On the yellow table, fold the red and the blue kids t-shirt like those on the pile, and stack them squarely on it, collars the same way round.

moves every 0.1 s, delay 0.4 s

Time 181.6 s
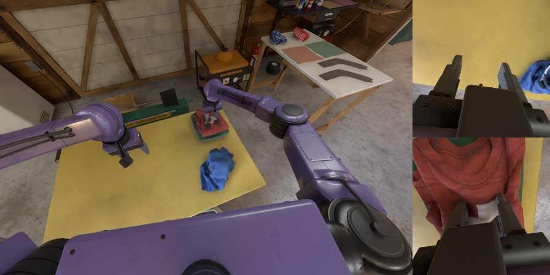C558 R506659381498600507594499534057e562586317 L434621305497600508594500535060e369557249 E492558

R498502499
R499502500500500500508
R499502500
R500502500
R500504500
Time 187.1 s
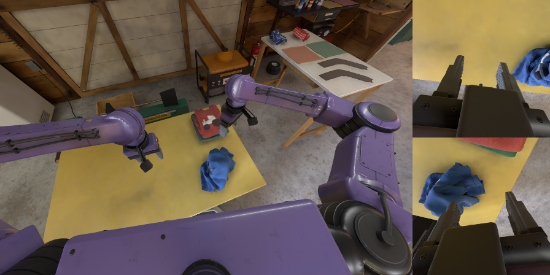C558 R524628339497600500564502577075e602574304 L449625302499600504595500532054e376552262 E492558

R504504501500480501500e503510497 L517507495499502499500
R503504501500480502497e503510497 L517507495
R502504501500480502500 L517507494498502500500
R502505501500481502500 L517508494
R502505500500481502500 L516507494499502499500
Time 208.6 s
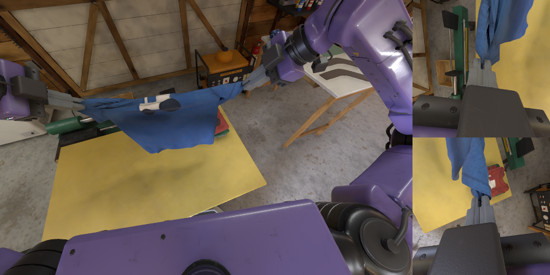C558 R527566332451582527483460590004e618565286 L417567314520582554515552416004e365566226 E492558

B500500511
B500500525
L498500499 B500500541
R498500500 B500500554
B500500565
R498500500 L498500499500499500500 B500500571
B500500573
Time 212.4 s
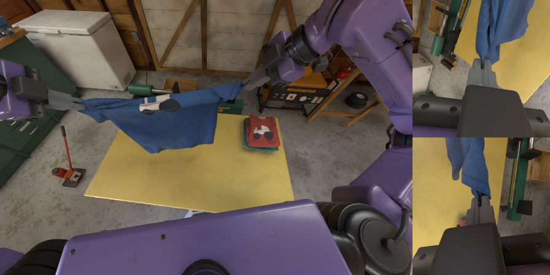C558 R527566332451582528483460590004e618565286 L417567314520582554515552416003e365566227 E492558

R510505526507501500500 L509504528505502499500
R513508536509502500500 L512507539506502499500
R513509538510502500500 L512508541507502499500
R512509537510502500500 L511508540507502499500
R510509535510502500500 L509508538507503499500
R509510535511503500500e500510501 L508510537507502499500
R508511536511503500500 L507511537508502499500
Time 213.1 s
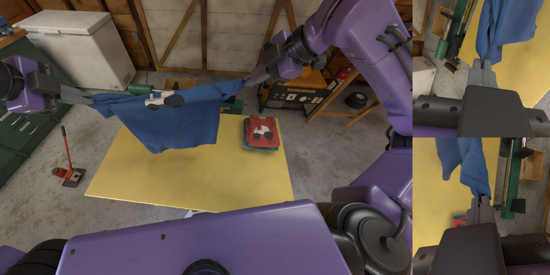C558 R530567340451581533484454588004e619566286 L419568322521580557514555418003e365563231 E492558

R506512536510503500500 L506512538508502499500
R504512536510502500500 L503512538507503499500
R501513535510502500500 L501512537507503499500
R499513534510502500500 L499513535508502499500
R497513534509502500500 L497514535508501500500
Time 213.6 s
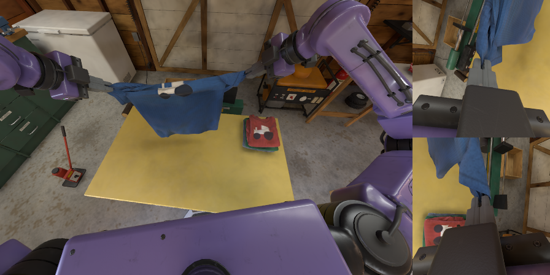C558 R534572356453574547487441580004e620570285 L424572340524573564512563423003e366560239 E492558

R497514533509501501500e492512510 L495514535508500501500e504505517
R496516533508500501500 L495515535507500501500
R496518534508500501500 L495517534507500501500
R495519534507500501500 L495518534508500501500
R495520533507500501500 L494520534508500501500
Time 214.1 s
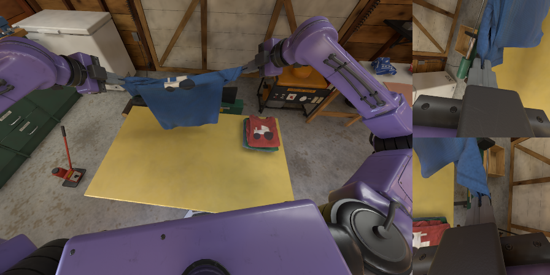C558 R535578373454567559489430571004e618573288 L424578356528566570510570430003e368559247 E492558

R495520533507500501500 L494521533508500501500
R495519531507501502500e488514511 L495521531507500501500
R497514522505501501500 L497514521
L498507510503499500500
hold
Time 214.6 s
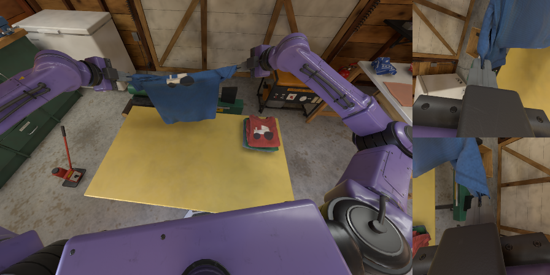C558 R533586388454559566490423562004e613579293 L422586372527558577509578438003e370561255 E492558

hold
hold
hold
L500500501
hold
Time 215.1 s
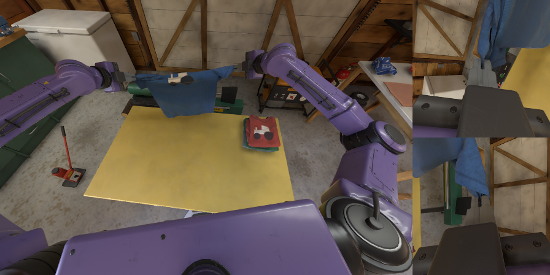C558 R532592397453554570491419557004e610582296 L421592381527553580508582443003e372563259 E492558

R500500500 L501499501
hold
hold
hold
hold
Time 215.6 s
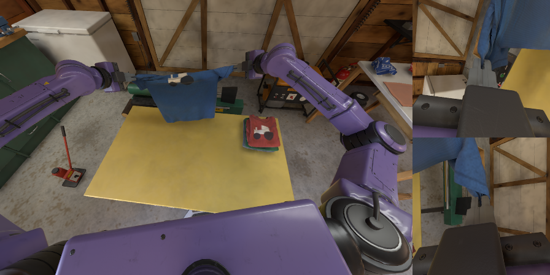C558 R532592397453554570491419557004e610582296 L421592381527553580508582443003e372563259 E492558

hold
hold
hold
hold
hold
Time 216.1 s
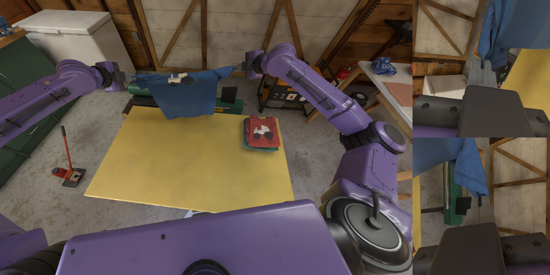C558 R532592397453554570491419557004e610582296 L421592381527553580508582443003e373563260 E492558

hold
hold
hold
hold
R500511499 L500511499
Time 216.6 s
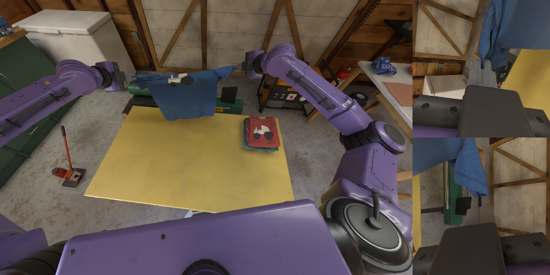C558 R532592397453554570491419557004e610582296 L421592381527553580508582443003e373563260 E492558

R501522498 L500522498
R501527496499500500500 L500527496499500500500
R502523493498500500500 L501523493498500500500e497508496
R502517485497500500500 L502517485497500500500e495509492
R503513476496500500500 L504514476496500499500e493506486
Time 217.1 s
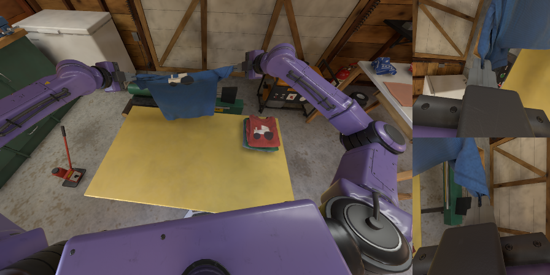C558 R532594397454554570491418557004e611583296 L421594381526553580508582443003e372564260 E492558

R504510469496500499500 L504510469495500499500e492503482
R505511466495500499500 L505511466495500499500
R505512468495500499500 L505512468495500500500
R504514472495500500500 L504514472496500500500
R503516475496499500500e510500485 L504516475496501500500
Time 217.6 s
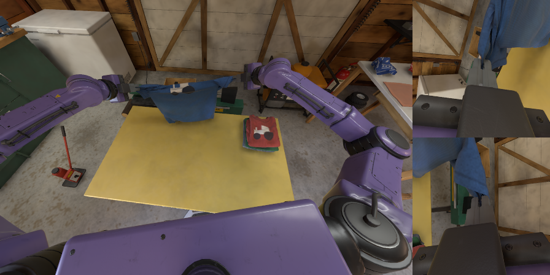C558 R533602392454556568492420560004e613584292 L422603376527556579509580440003e371567257 E492558

R503517475496499499500e509502485 L503518475496501499500
R504518475496500499500 L504518476496500499500
R504519476496500499500 L503518476496500499500
R504520477496500500500 L503520476496500500500
R503521477496500500500 L503521477496500500500
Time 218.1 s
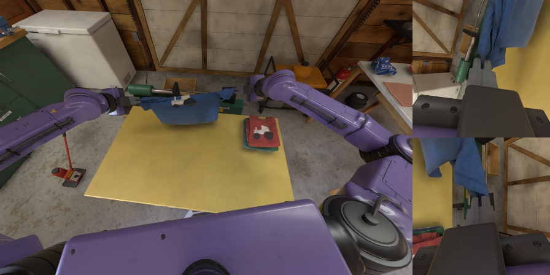C558 R535608378454561564491425565004e620583284 L424609362527561575509576435003e367568249 E492558

R503521477496500500500 L503521478496500500500
R503521477496500499500 L504521478496500499500
R503521477496500499500 L504521477496500499500
R503521477496500499500 L503521477496500499500
R504520478496500499500 L503521477495500500500
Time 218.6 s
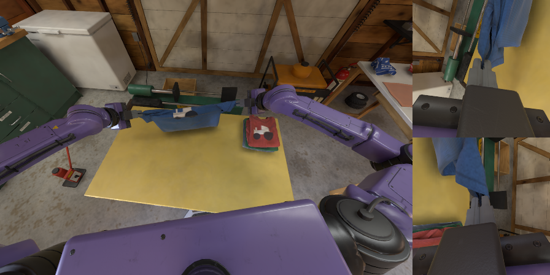C558 R536618367454566560490429570004e623582278 L425618352528565571510571431003e366571242 E492558

R503521478495500499500 L503521478495500500500
R503521478495500500500 L503521478495500499500
R503521478495500500500 L503522478495500499500
R504521477495500499500 L503522478495500499500
R503521478495500499500 L504521478495500500500
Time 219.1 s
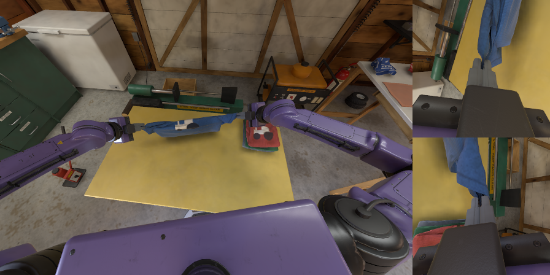C558 R538628356455570556489434574004e627581271 L427628340528570566511566426003e365573236 E492558

R503522478495500499500 L503521478495500500500
R503522479495500499500 L503522478495500499500
R504522478495500499500 L503523478495500499500
R503521478495500499500 L503522479495500499500
R503522478494500499500 L503522478495501500500
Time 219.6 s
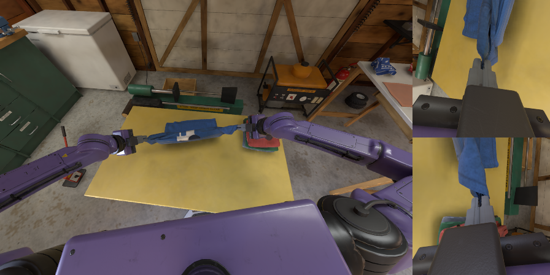C558 R539637347456574551489439579004e628580268 L428637331529574561512561421003e364575232 E492558

R503522478494500499500 L503522478494501499500
R504522478494500499500 L503522478494500499500
R504521478494500500500 L503521478494500499500
R503521478494500499500 L503521478494500499500
R503521478494500499500 L503521478493500499500
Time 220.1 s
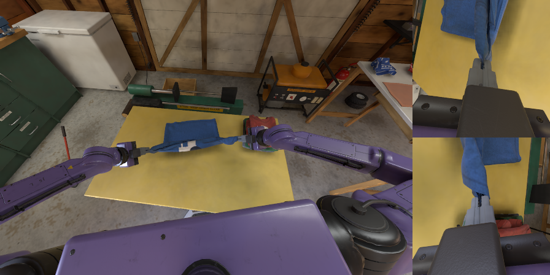C558 R540647337457578545488446583004e629579265 L430648321530578555512554417003e364576229 E492558

R503522478493500499500 L503522478493500499500
R503522478493500499500 L503522478493500500500
R503522478493500499500 L503522478494500500500
R503520479494500499500 L503521479494500500500
R503514485 L502514486496500499500
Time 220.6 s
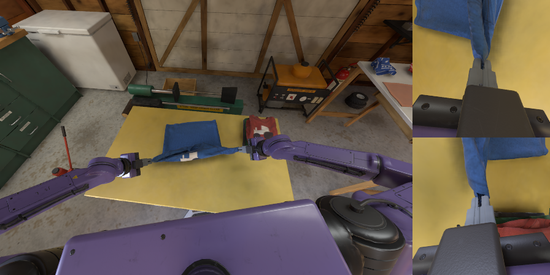C558 R542657327458583537488454588004e629579263 L431657311532582548513546412003e364578227 E492558

R501506493498500500500 L501507493
hold
R500500500
hold
hold
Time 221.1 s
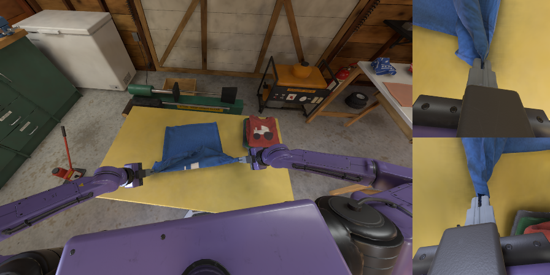C558 R543666317459586529487463592003e629580262 L432667302533586540513538408003e364578227 E492558

hold
hold
L500499499
R500500499
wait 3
R500500500500500500527 L500500500500500500526
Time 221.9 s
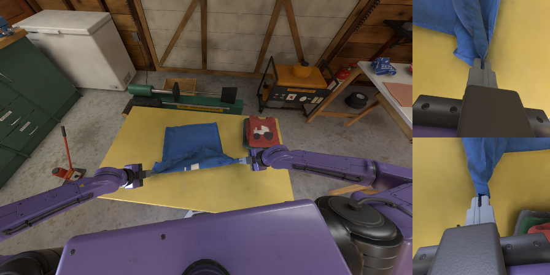C558 R543667317459586529487463592003e629580262 L433667302533586539513537408003e364578227 E492558

hold
hold
hold
hold
hold
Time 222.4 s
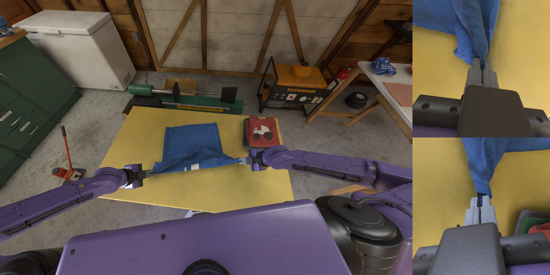C558 R543667317459586529487463592031e629580262 L433667301533586540513537408030e364578226 E492558

R501497500 L499498500
R506485499499500500500 L494486498498500500500
R509472499497500499500 L491473496496500500500
R506467501494500497500 L494467499494500501500
R497469504492501496500 L503469504492499502500
R485474512492501495500 L512473516491499503500
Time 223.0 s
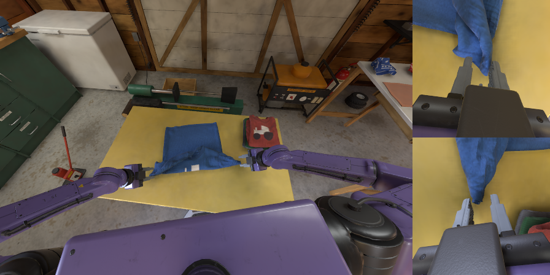C558 R544666317459587529487463592030e629580262 L432667301533586539513537408029e364578226 E492558

R475477521492501494500e487525538 L519476526490499504500e500493551
R468480526491501493500e480533550 L523479533490499504500e504492565
R464483527491501493500 L527483536490499504500e510492570
R464488525492501493500 L528488535490499504500
R465494524492501493500 L528494532490499504500
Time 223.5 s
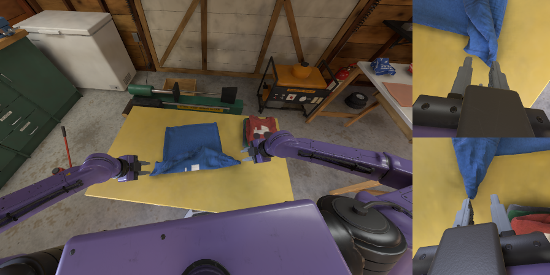C558 R543653320464591521487473595030e630577262 L433653304530590530513527405029e364577225 E492558

R466498521492501493500 L528497530490499504500
R466501520492501493510 L528500528490499504511
R465503519492501493500 L528502528490499504500
R466505517493501494500 L527504526491500504500
R476503511495500496500 L519504517494500503500
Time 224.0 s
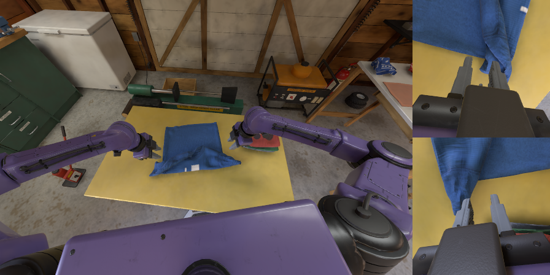C558 R527646331474596508486488598030e617590285 L445647319523596515514512402029e369572255 E492558

R489501505498500498500 L510502508
hold
hold
R500500499
hold
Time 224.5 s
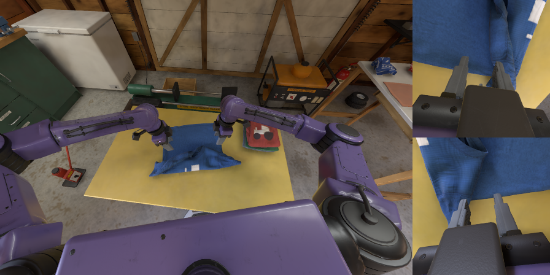C558 R513648338484599497486501599040e599593302 L456648330517598502514499401040e384569277 E492558

hold
Re499504499
R500500500 L499500499
hold
R500501501 L500501500
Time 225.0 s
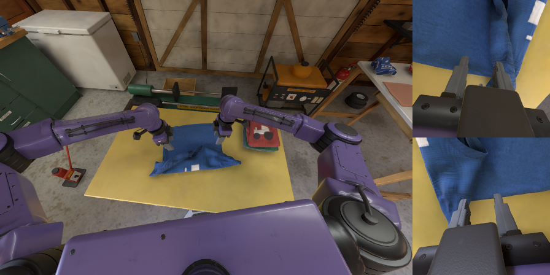C558 R513648338484599497486501599040e598593304 L456648330517598502514500401040e385569278 E492558

hold
hold
hold
R488510508497500498487 L505509506497500501487
R477520516494500496475 L510519513493500502475e523511522
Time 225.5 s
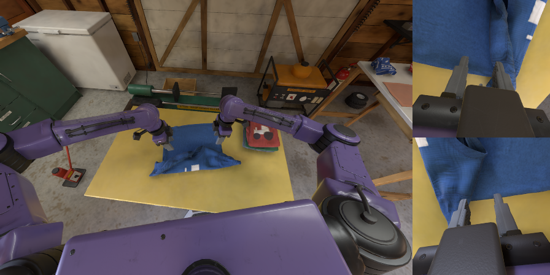C558 R513648338484599497487501599040e597594303 L456648330517598502514500401040e384569278 E492558

R472527520491500494500 L512527517490501503500e529516527
R476528519491500494497 L511528515490500503497
R483527513493500495500 L509527509492500502500
R489527506496500497500e474512504 L507527503495500502500
R493527502497500499500e482515500 L506527500497500501500
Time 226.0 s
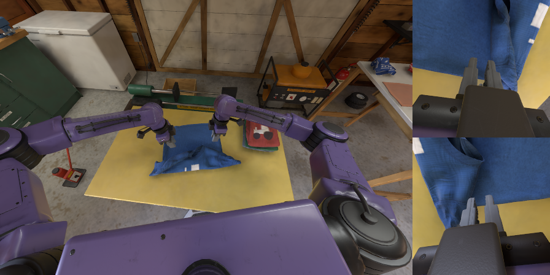C558 R508652342487599492486506599015e592595307 L458652333516599497514495401015e388570282 E492558

R495527502e486514499 L505527500498500500500
R497522502498500500500e490510498 L503522501498500499500
R498515500 L502514500
R499507495 L501506495499500500500
R501502489500500500500 L502502490
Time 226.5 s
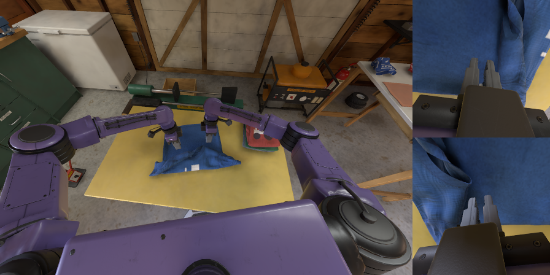C558 R501665346492598483487516598013e576600311 L462665336513598486514484402012e399578290 E492558

R502500482 L503500484
R503500477 L503499480
R503499472e516503495 L503499476e489498493
R504499470e516503494 L503500473
R504500468e516503493 L504500472
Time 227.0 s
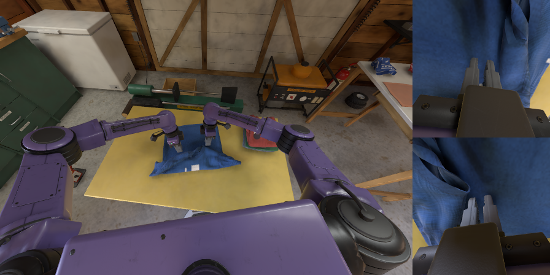C558 R501670344493598481487518598013e574603310 L463670334513598484514482403012e401581291 E492558

R504500470e514501494 L504500473
R503500472e512501495 L503500476
R503500474e511501495 L503500477
R502499475e509501496 L503500478
R503500475e509501496 L503500478
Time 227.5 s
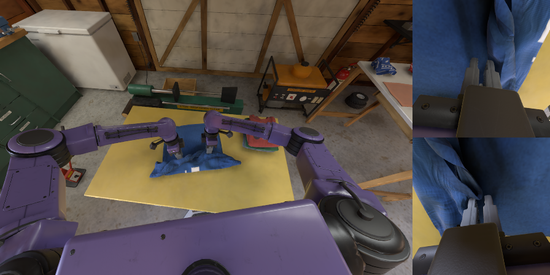C558 R502670331492598481487518598012e581604308 L465670323513598484514483403012e396580288 E492558

R503500475e508501496 L503499479
R503500476e508502495 L503499479
R503499476 L502500478
R503499476 L502501478
R503500475 L502500478
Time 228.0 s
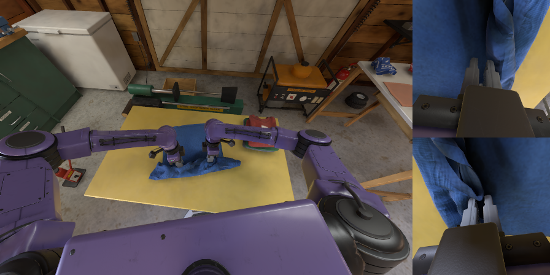C558 R504670318493598481487518598012e587604305 L466670311513598484514482403012e392578285 E492558

R503500476 L503500478
R503500476e506503495 L503500477
R503500475e506503495 L503500477
R503500473e505504495 L502500475
R503499472e505503495 L503500473
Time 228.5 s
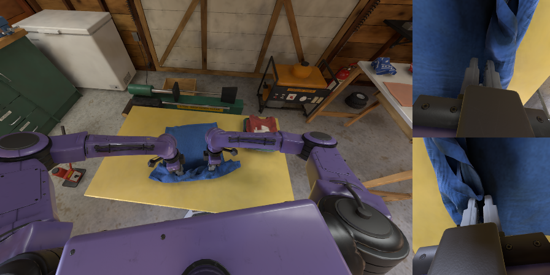C558 R505670308493598481487518598012e590604303 L467670302513598484514482403012e391578284 E492558

R503499470e505503495 L503499470e496503496
R503500469e505503495 L504499469e496503496
R504500469e504504495 L503500468e497504497
R504500470e503503496 L503500469e498503497
R503499473e502504496 L503500472
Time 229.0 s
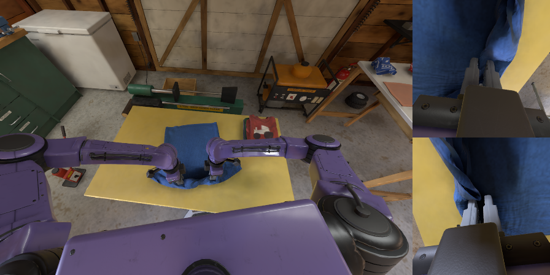C558 R506670297493598481487518598012e593605301 L468670291513598484514482403012e389577283 E492558

R503500475 L503500475
R502500481 L502500481
R502499487 L501498486
R504491493498500499500 L499491492498500500500
R507482498496500499500 L497483496496500500500
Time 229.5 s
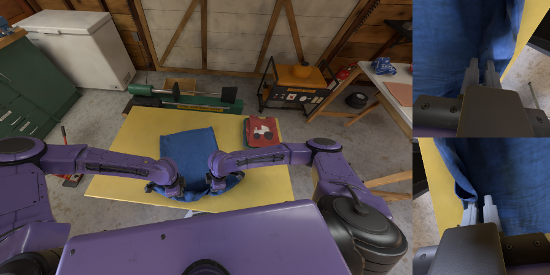C558 R508670283493598481487518598013e595607299 L470670278513598484514483403012e388579281 E492558

R511472501495500499500e512484501 L495473499495500499500
R515467504495500500506e516481498 L494467501495500499506
R519468510498500500500 L489467506498500500500
R521472517501500500512 L483471512501500500506e482484478
R523475526503500500500 L474475520503500501500e477486471
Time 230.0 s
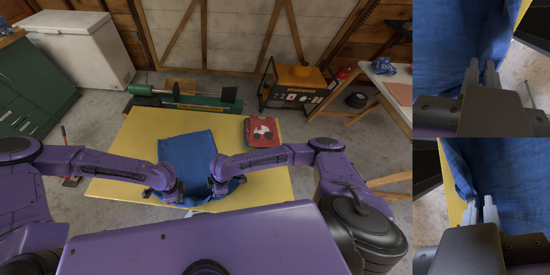C558 R510666278493597478487521597013e596606299 L469666273513597481514480403012e387577281 E492558

R524477534503500500518 L467478526503500501505e476491466
R526480543503500500500 L459481533503500501500
R527483546503500500500 L457484535503500500500
R520489533 L469489527
R510495516 L485495513
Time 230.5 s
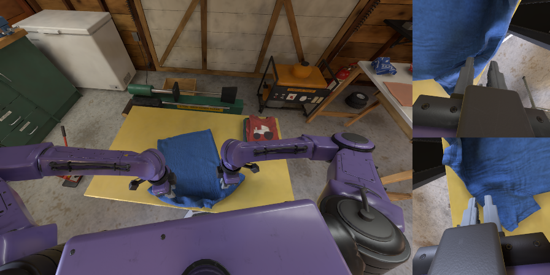C558 R520651287493597478487521597027e608594295 L460651279514597482514480403029e377568269 E492558

hold
hold
hold
hold
hold
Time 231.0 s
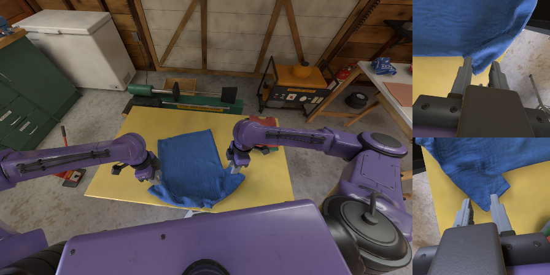C558 R528646300492598481487518597031e613588291 L449647289514598484514482403029e371567259 E492558

R499500499
hold
R499499499
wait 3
R496501511501507499500e495504504 L498500511501493502500
R492501522502514498497 L496501522501486503500
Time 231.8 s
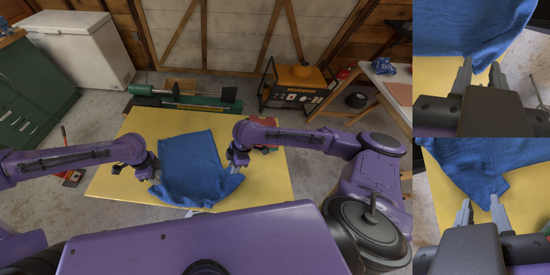C558 R527646300493598481487518598031e613588292 L449647289514598484514482403029e371566259 E492558

R488501530503519497500 L495501530502481504500
R487501531503520497500 L495501531502480503500
R487502530503520497500 L495501530502480503500
R488501530504520497500e485502513 L495502529502480503497
R488502529504520497500 L495502528502480504500e508498512
R488502529504520497500 L495502528502480504500e508499512
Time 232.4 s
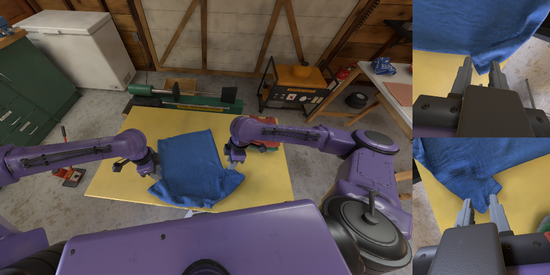C558 R525647306492598484501516599028e610589295 L447647295512598487528484405029e373565261 E492558

R488503529503519497500 L495502527502480504500
R488503528503519497500 L495502527502480504500
R489503527503520497500 L495503526502480504500
R489503527504520497497 L496503526502481503500
R489503527504520498500e483501510 L496503525503481503500
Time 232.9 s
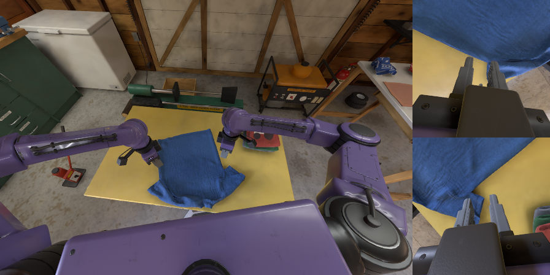C558 R518647321494599492536510593028e601589302 L445648310509599494560490420026e377563267 E492558

R488504526504520498500e482502510 L496504525503480503500e508500511
R487504527503520499500e482503509 L496505525503480502500
R486506528504520500500 L497506525503480501500
R485507530504520501500 L497507526503480500500
R485509530504520501500 L497509526504480500500
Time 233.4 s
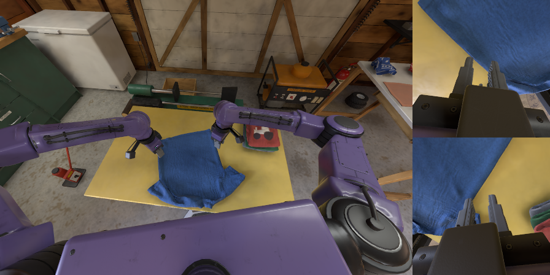C558 R513649333497600498563504577025e593589307 L443650321505600500582496442026e381561273 E492558

R486510530504519501500e480504507 L497510526504480500500
R486512528504519501500e479507506 L498512525504480500500
R487514526504520501500e479508505 L498513523504480500500
R488515523504520501500e481507504 L498514520504480500500
R490516519505520501500e483507503 L498515517504480500500
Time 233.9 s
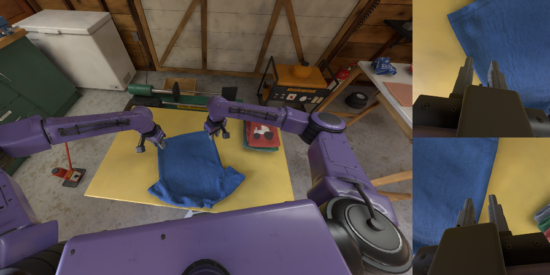C558 R507652345497600503583500556025e586589311 L442652332503600505595499468026e385562277 E492558

R492517515504519501500 L498516513504481500500
R494520509503514501500 L499520509503486500500
R496523505502509501500 L499522505502491500500e506513507
R498524502 L500523503
R499522501e496512497 L500522501
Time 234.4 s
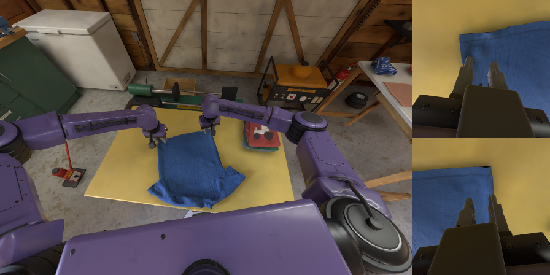C558 R502658357498599510596499528025e576592313 L440658342500599511600500500026e390564282 E492558

R500518500 L500518500
R500512500 L500512500
R500506500 L500506500500500500500
L500502500500500500497
L500501499500500500508
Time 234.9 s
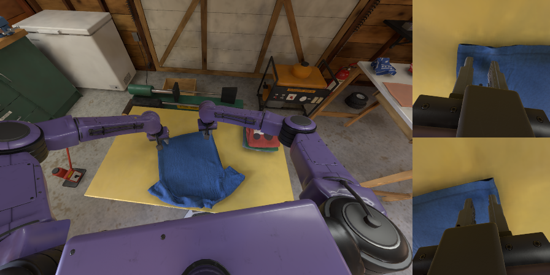C558 R500669360499599513599499514025e572596313 L440669345499599513599500514026e393569286 E492558

hold
hold
hold
hold
R502501504 L501501505
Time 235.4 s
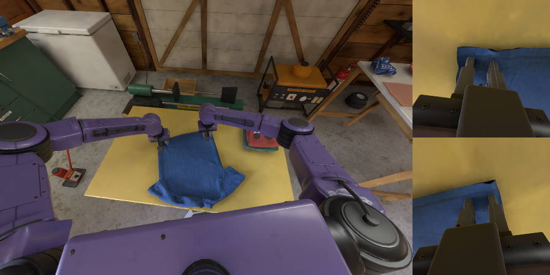C558 R500671360499599513599499514024e572597313 L440671345499599514599500514024e393571286 E492558

R503501507 L502501510
R505501510 L503501515
R505501511 L503501516
R506501512 L503501516
R506501511 L503501515
R506501511 L503501515
